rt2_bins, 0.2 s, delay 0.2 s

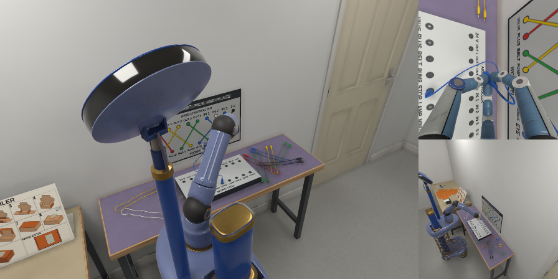R 466 -315 201, 51 37 -78, 78 -58 24, 7, tips 0 -8 145, 13 5 146, -11 5 145. Base. Camera -584 340 1157, 69 -45 -57, -58 -81 -6

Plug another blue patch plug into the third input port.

0 123 90 118 97 114 156 255 128 128 128 128 128 128 128 128 128 128 128 128
